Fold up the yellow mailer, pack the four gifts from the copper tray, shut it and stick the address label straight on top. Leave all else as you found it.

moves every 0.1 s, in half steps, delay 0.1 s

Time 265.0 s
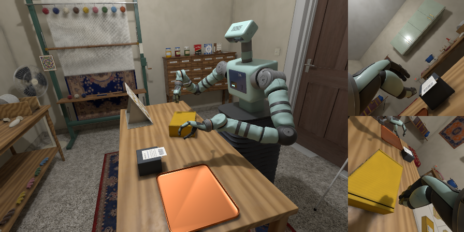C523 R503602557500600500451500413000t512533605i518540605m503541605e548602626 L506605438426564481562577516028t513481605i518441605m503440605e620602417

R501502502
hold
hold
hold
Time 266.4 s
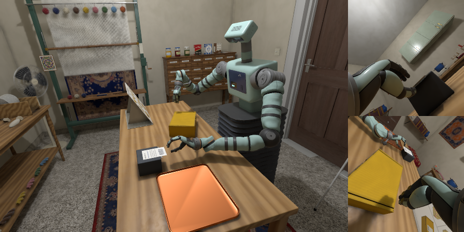C523 R503602557500600500451500413000t512533605i518540605m503540605e548602626 L489622435412543478542590510028t513481605i518441605m503440605e610613430

L468506491
L470504490
Rt500504498 L483504494
hold
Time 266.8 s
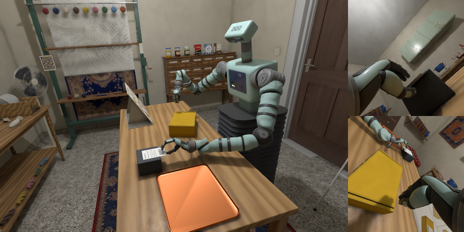C523 R503602557500600500451500413000t512533604i518540605m503540605e548602627 L483623433412542479541591511028t513481605i518441605m503440605e602612432

hold
Lt500497500i500501501m500503500
Lt500495500i500503501m500505500
Lt500495500i500504500m500505500
Lt500495500i500506500m500505500
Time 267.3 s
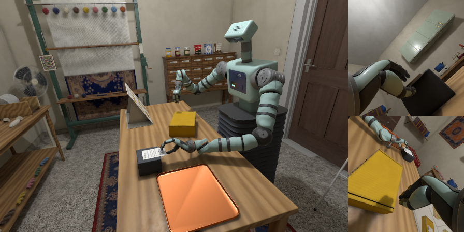C523 R503602557500600500451500413000t511533604i518540605m503540605e548602627 L482623433412543479541591511024t513479605i517442606m503442605e602611432

Lt500496500i500506500m500505500
Lt500495500i500505500m500505500
Lt500495500i500506500m500505500
Lt500495500i500506500m500505500
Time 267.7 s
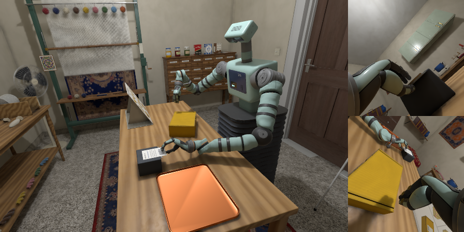C523 R503602557500600500451500413000t511533604i518540605m503540605e548602627 L482623433412543479541590511013t513474605i517448606m503449605e602611432

Lt500495500i500506500m500505500
Lt500495500i500507500m500505500
Lt500495500m500505500
Lt500497499i500503499m500501499
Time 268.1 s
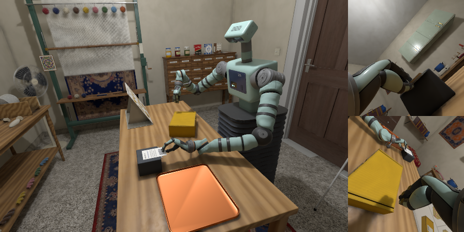C523 R503602557500600500451500413000t511533604i518540605m503540605e548602627 L482623433412543479541590511001t513468605i518455606m503454605e602611432

Lt501493497i500505498m500501498
Lt501488495i499508496m500503497
Lt501486495i499510496m500504498
Lt501487495
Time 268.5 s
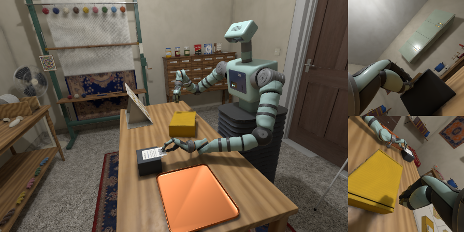C523 R503602557500600500451500413000t511533604i518540605m503540605e548602627 L482623433412542479541591511000t513467604i518456606m503455605e602611432

hold
L502492499m501504498
L504474500
L509460501t501489496i499510496
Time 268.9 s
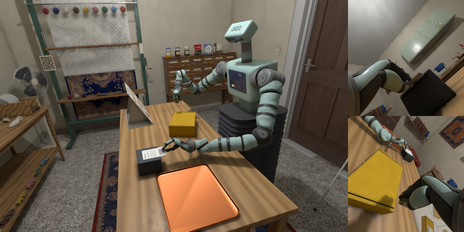C523 R503602557500600500451500413000t511533604i518540605m503540605e548602627 L482622433412542478541591511000t513465604i518456606m503455605e602611432

L516450502
L526442505499502503500e519484473
L535432505500506504500
L545436514500510506500
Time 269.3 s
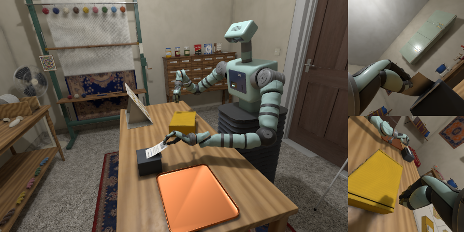C523 R503602557500600500451499413000t511533604i518540605m503540605e548602627 L486611433412542479541591510000t513465604i518457605m504455605e606610428

L553452530499514509500
L554472547499516509500
L548490565500516511500e532504498
L540500579500516511500
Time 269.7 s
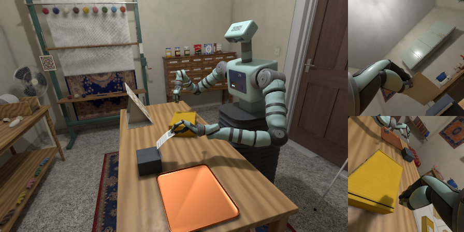C523 R503602557500600500451500413000t512533604i518540605m503540605e548602627 L496599440408538488537593506000t513465604i518457605m504455605e615608423

L536504585499514509500
L532506584499512507500
L528508586499512507500
L526506586500512506500e495518524
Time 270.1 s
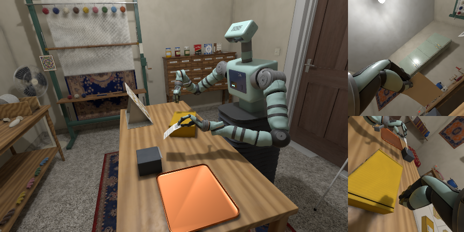C523 R503602557500600500451500413000t512533604i518540605m503540605e548602626 L505599458405532497532595502000t513465604i518457605m504455605e620612428

L524506587500510506500e492518523
L522508586500510504500e490520528
L522508586500510504500e487520533
L523508588500508504500e487520538
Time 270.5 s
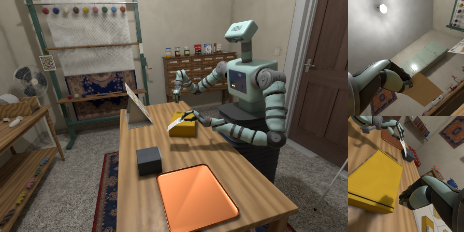C523 R503602557500600500451500413000t512533604i518541605m503540605e548602626 L510600478404528504528596500000t513465604i518457605m504455605e619618434

L521508589500508504500e484520541
L518508588500508504500t502490496e482520542
L518510588500508504500e483518544
L518510588500508504500e482518546
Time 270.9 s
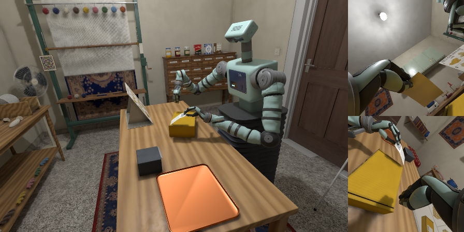C523 R503602557500600500451500413000t512533604i518541605m503540605e548602626 L514601498403524509524597499000t513465604i518457605m504455605e617623444

L517508586499508503500e480516547
L516510586499508503500e479514549
L516510588501508504500e480510551
Rt501504499 L514508568
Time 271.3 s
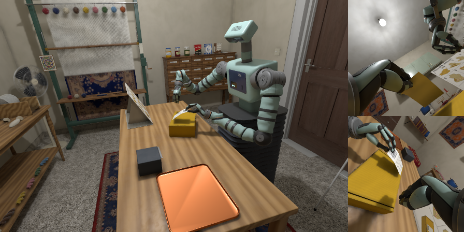C523 R503602557500600500451500413000t512533604i518541605m503540605e548602626 L518603517403522514522598497000t513465604i518457605m504455605e614626455

L508506531
hold
L501502497500502500500
Ri500499499
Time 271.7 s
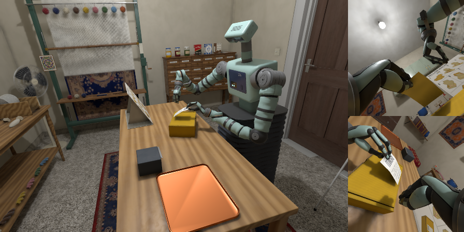C523 R503602557500600499451499413000t512534604i518541605m503541605e548602626 L520604527404521516521598497000t513465604i518457605m504455605e613628461

R503502486 L503508501
R504504462e477498470 L502520506500496500500
R505508438e472502451 L501526508
R505512421e469502439 L502528506500498500500
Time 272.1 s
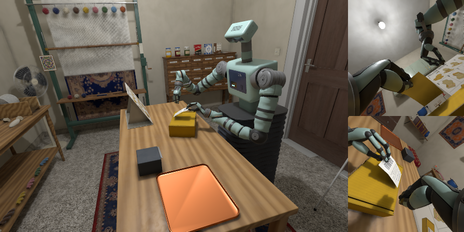C523 R503602553500600500451500413000t512533604i518540605m503540605e547602623 L520605527403521515521598497000t513465604i518457605m504455605e613628461

R506516413i500501500e473502433 L505526502
R507524415e481506432 L509524501
R505530433e492512443 L512520497
R502536458e505516464 L512520497
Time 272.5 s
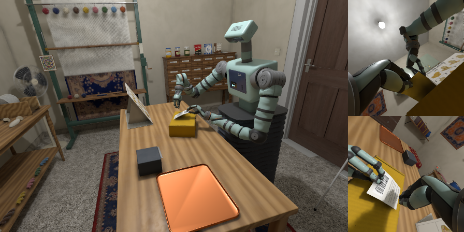C523 R504606536500600500451500413000t512533604i518540605m503540605e542604610 L521611528403521515521598497000t513465604i518457605m504455605e613628462

R502542478e511516480 L511520500
R501542491e516516491 L509520501
R502538499t500503499e514514497 L506518500
R502528499e508508499
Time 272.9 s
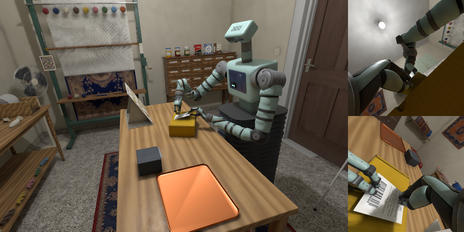C523 R504614529500600500451500413000t512533604i518540605m503540605e545609604 L523615528403521515521598497000t513465604i518457605m504455605e615628462

R502522499e506504498 L502504499
R503520501e504504499 Lt503490496i498510495
R503516501e501502497 Lt502495498i499505498m500502499
Lt500499500i501500500m500499500
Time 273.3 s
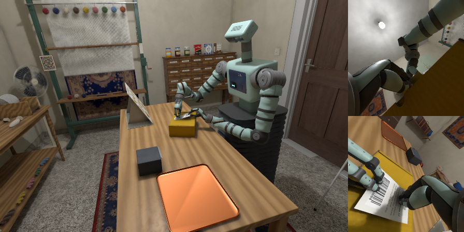C523 R504619529500600500451500413000t511533604i518540605m503540605e548612604 L523616528403521515521598497000t513465604i518457605m504456605e615628462

Rt501511496i500496498m500498499 Lt500501500i501499500
Rt503518493i499491496m500496498 Lt500502500i501498500m500498500
Rt503520492i499490495m501495497 Lt500502500i500498500m500497500
R500506500 Lt500503500i500497500m500497500
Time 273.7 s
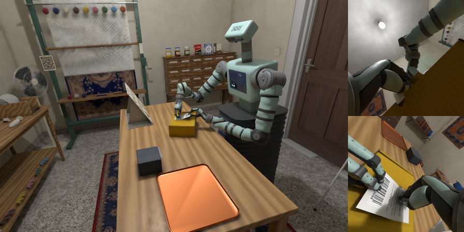C523 R504619529500600500451499413000t511535603i519538604m503540604e548612604 L523616528403521515521598497000t513466604i518456605m504455605e615628462

Lt500504500i500496500m500497500
Rt506518492 Lt500505500i500497500
Rt506519492i501493496
hold
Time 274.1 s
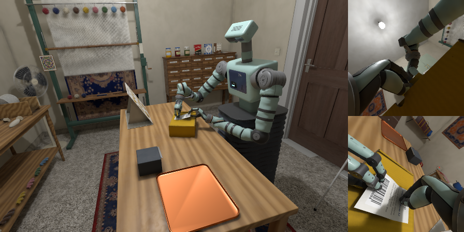C523 R504619529500600499451499413000t509536603i515536603m504541605e548612604 L523616528403521515521598497006t513470604i518452605m504451605e615628461

hold
hold
hold
hold
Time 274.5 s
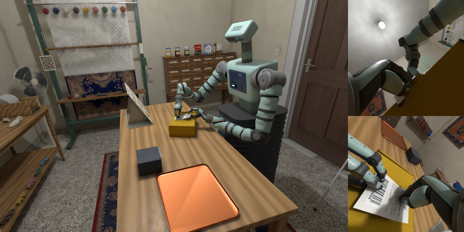C523 R504619529500600500451499413000t511539603i517537603m504541604e548612604 L523615528403521515521598497008t513471604i518451605m504451605e615628462

Ri499491496 L512502497t501501500
R502508499 L524502497
Rt504516493 L531500496t500498499
L535500495t500497499
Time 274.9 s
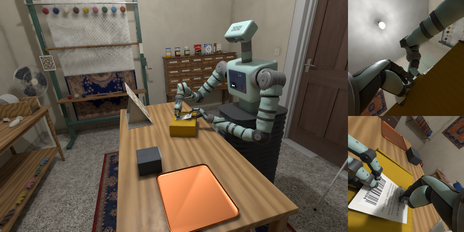C523 R504619529500600499451499413000t511539603i517537604m504540604e548612604 L525616527403521515521598497011t513474604i518451605m504451605e617628461

L534500493t500496499
L532498494t500495499
L530496494t500494499
L532496494t500494499
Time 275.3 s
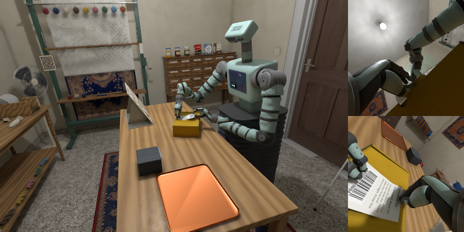C523 R504619529500600499451499413000t511539603i517537604m504541604e548612604 L532615526403521515521598497011t513474605i518451605m504451605e621629459

L531496492t500494499
L523496493t500497499
L513498495
hold
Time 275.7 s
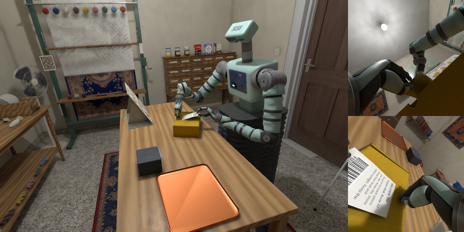C523 R504619529499600499451499413000t511539603i517537604m504541604e548612604 L537614524403521515521598497004t513467603i518451605m504451605e626628456

Lt500501500
Lt500502500
Lt500503500
Lt500502501
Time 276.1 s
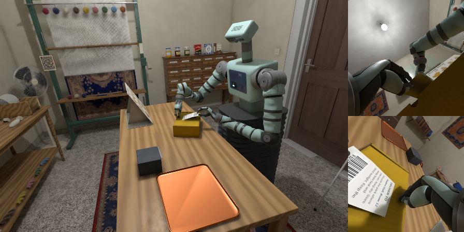C523 R504619529499600499451499413000t511539603i517537604m504541604e548612604 L538613524403521515521598497005t513468603i518451605m504451605e627628456

L498504501t499504502i500503500m500501501
Lt499504502i500506500m500504501
Lt500503501
Li499505500m500505500
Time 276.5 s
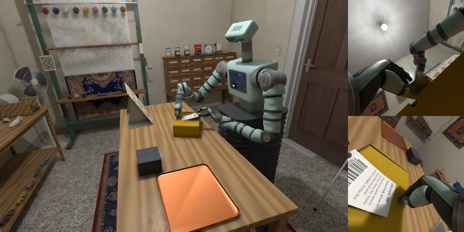C523 R504619529499600499451499413000t511539603i517537604m504541604e548612604 L537614524403521515521598497007t512473605i518454606m504453606e626628456

Lt500496499i499502499m500501499
Lt501492498i499504498m500501499
Lt501488496i500505497m500501498
Lt501489497i500504498m500502499
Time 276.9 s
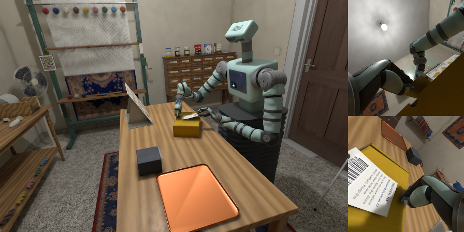C523 R504619529499600499451499413000t511539603i517537604m504541604e548612604 L537614524403521515521598497000t513470604i517461605m504455605e626628456

Lt501489497i500504498m500503499
Lt501493498i500502499m500502500
hold
L501500502
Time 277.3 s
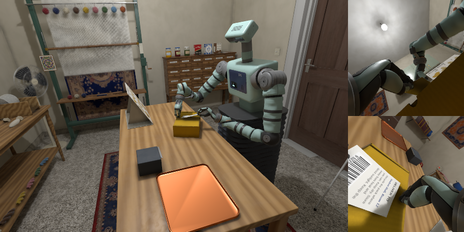C523 R504619529499600499451499413000t511539603i517537604m504541604e548612604 L537614524403521515521598497000t513469604i518461604m504456605e626628456

L496490501t501493498
L494482502
L494478502t501492498i499502499m500502499
L494476500
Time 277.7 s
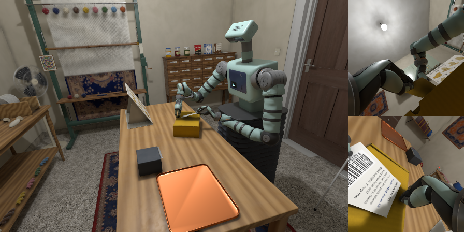C523 R504619529499600499451499413000t511539603i517537604m504541604e548612604 L536610525403521515521598497000t513469604i518461604m504456605e626628456

L492476501
L492478501t501491497i500503499
L492478501
L494476502
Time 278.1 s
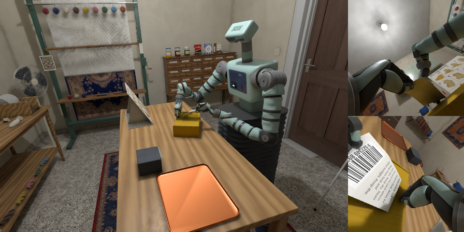C523 R504619529499600499451499413000t511539603i517537604m504541604e548612604 L535605525403521515521598497000t513469604i517461605m504456605e625628457

L496476501i499504498
L498478501i499505498
L500488500t501491497i499507497m500504498
hold
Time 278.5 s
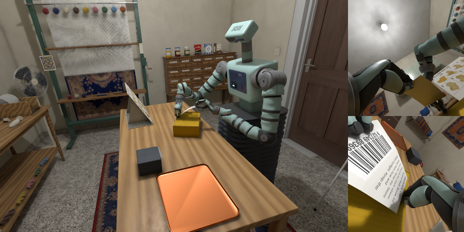C523 R504619529499600499451499413000t511539603i517537604m504541604e548612604 L534599525403521515521598497000t513468604i517460605m504456605e624629459

Lt502490497m500503499
hold
hold
hold
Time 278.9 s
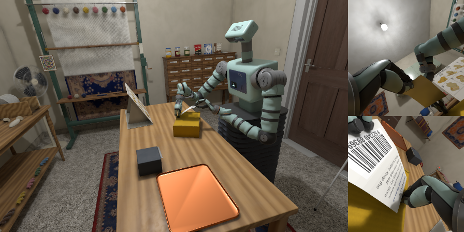C523 R504619529499600499451499413000t511539603i517537604m504541604e548612604 L534599525403521515521598497000t513468604i517460605m504457605e624629459

hold
L500504500
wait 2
R497488503 L500510500506496500500
R495466504 L500516500514494498500
R491450504500502500500 L501516502518494497500
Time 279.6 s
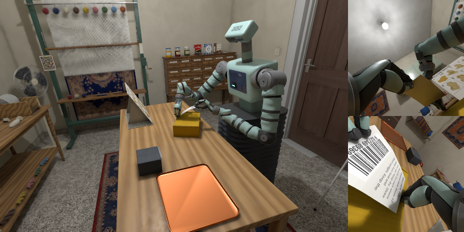C523 R503617529500600500451500413000t510539603i517537604m505542605e548611604 L533600525403521514521598501000t513468604i517460605m504457605e624629460

R491450506 L499516503516494498500
R508470503500502500500 L488522503
R523492499 L476528503
R529504497e504504499 L480532504502500499500
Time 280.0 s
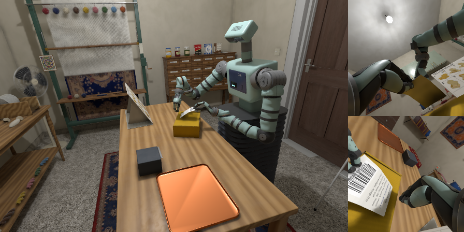C523 R503609530500600500449499414000t510539603i517537604m505542606e542606605 L531604525403521512522597510000t513468604i517460605m504457605e625630464

R531510496 L494534502
R526518496t504512495i499493497m499494497 L506534500
R518526497t502504498i501499499m499497498 L512534497
R510530498t502498500i502502501m499499500 L514532497
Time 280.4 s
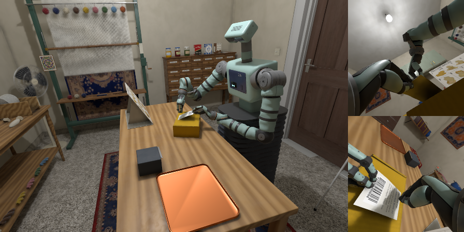C523 R509611529500600500449499414000t509539603i516538604m503543606e545609605 L530611526403521513523597511000t513468604i517460605m504457605e624630465

R506530500i503503501 L514530498
R504524499t502500499i502503501 L511518500
R502520499 L504508499
R500518500 L502504499
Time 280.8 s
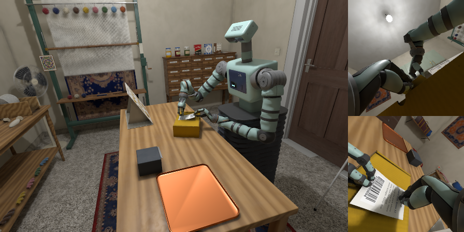C523 R510617529500600500449500414000t510537603i518538604m503543606e548612606 L532616525403521513523597511000t513468604i517460605m504457605e625630464

R500516500t501500500i501503501
R502516499
R502516499 Lt501493498i500506498
R503514501i501503501 Lt500498499i500502499m500501499
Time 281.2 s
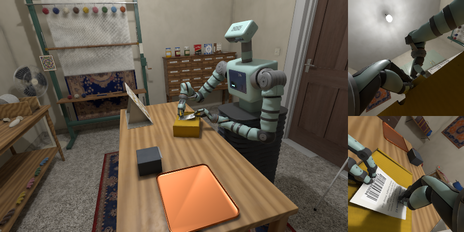C523 R510619529500600499449499414000t510536602i519538604m503541605e550613606 L532616525403521513523597511000t513468604i517460605m504457605e625630464

Rm500501501 Lt500501500i500499500m500499500
Lt500501500m500498500
Ri501503501 Lt500501500i500496501m500497501
Rm499501501 Lt500502500i500493502m500497500
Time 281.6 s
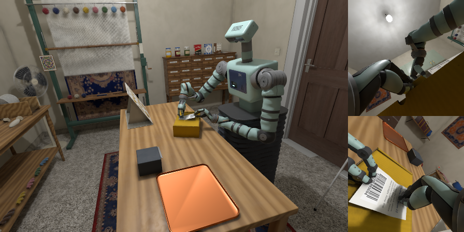C523 R509619529499600499449499414000t510536603i519538604m503541604e550613606 L532616525403521513523597511000t513470605i517461605m504456605e625630464

Rt501500499 Lt500504500i500490501m500494500
Ri501503501 Lt500505500i500491500
Lt500505500i500492500
Rm500502502 Li500495500
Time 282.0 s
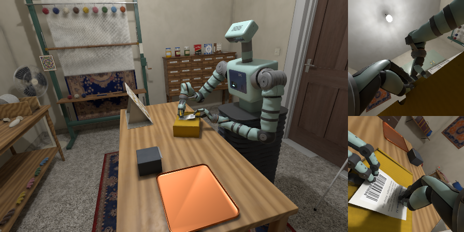C523 R510619529499600499449499414000t510536602i519538604m502541604e550613606 L532616525403521513523597511010t513474604i517453605m504450605e625630464

Lt500503500
Ri501503501
hold
hold
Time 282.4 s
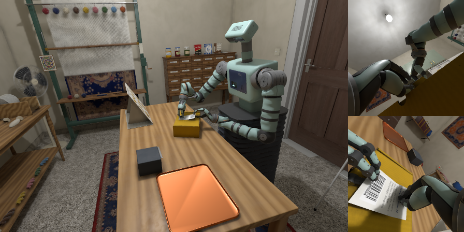C523 R510619529499600499449499414000t510536602i519539604m503541604e550613606 L532616525403521513523597511013t513474604i517449605m504449605e625630464

R515512500
R528512500e509508496
R533512497
R533512495
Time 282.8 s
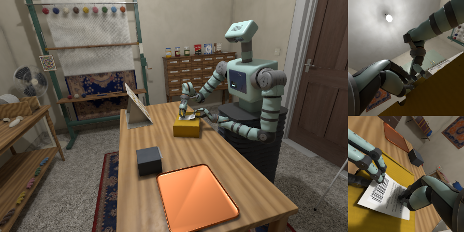C523 R513620529499600499449499414000t511536602i519539605m503541604e552614606 L532616525403522513523597511013t512475604i517449605m504449605e625630464

R535512495
R535514495
R528516495m500501501
R521518498 L506504500
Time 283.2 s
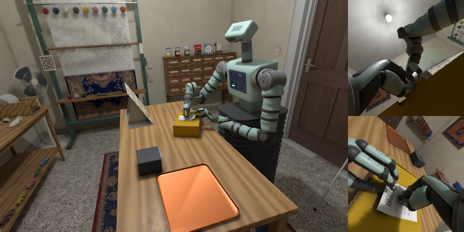C523 R519620528499600499449499414000t510535602i519539604m503541604e554616606 L532616525403522513523597511014t512476604i517449605m504449605e625630464

R513516499 L528500495
L548496491t501501500
L541496494
Rt501508498i500499500m500500501 Lt500496499
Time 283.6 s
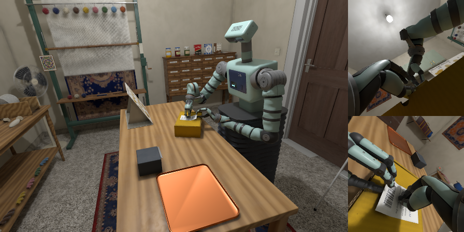C523 R521620527500600499449499414000t511535602i519538604m503540604e555616606 L538615524403522513523597511016t513478605i517449605m504449605e629630462

Rt503515494i499494497m500498499 L502502499t499496500
Rt503518493i498492496m500496499 Lt499495500
hold
Ri497495497m501497499 Lt500498500
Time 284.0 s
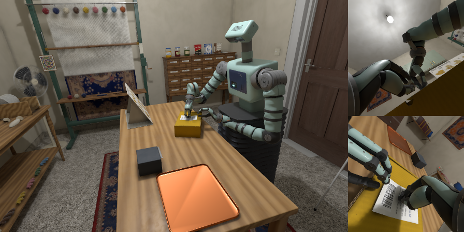C523 R521620527500600499449499414000t512540601i520536603m503539603e555616606 L539615524403521513523597511012t513474605i517449605m504449605e631629461

hold
Rt502512495 L501502504
Rt502509496i497496498m500498499
Rt500501500i498501501m500500501
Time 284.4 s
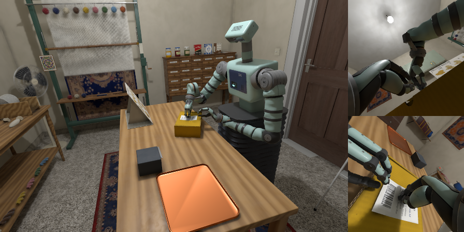C523 R521620527500600499449499414000t512542601i520536603m503539603e555616606 L539614524403521513523597511011t513472605i517449605m504449605e631629461

Rt499496502i499504502m500502502
Rt500497501
R503512503t500497500 L506492498t500502500i501498500m500498501
R512508502502502499500t500501499i500501500m500500501 L518472491
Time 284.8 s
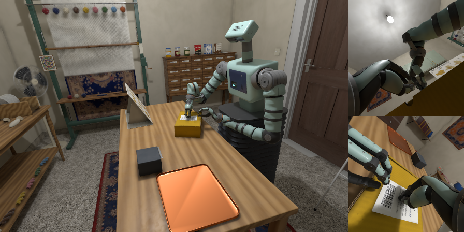C523 R521620527500600499449499414000t512540602i519538604m503540604e555616606 L539614524403521513523597511011t513472605i517449605m504449605e631629462

R524508501t501508497i499495498m500498500 L525462481t500505500i500495500m500495500
R536508498t502514494i498490495m500496498 L524460473i500496500
R540506499 L517466461499500498500t500504500i500496500m500496500e515488464
R539508501t503513494m501496498 L509472442498500494500t500505500i500495500m500495500
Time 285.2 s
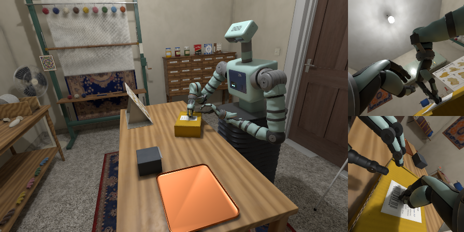C523 R526620527500600500449500414000t510541601i517538604m502540604e556617606 L543606519403522513524597511020t512477605i518444605m503445605e635628458

R522508513 L500478426496500491500
R496506527e504498520 L497480413494498490500t500506500i500494500m500493500
R468506532t503505497i503496499m501497499 L494484405493498488500t500503500i500497500m500497500
R445506524t502497500i504502501m500500501 L491486404495498487500t500507500i500494500m500494500e516458427
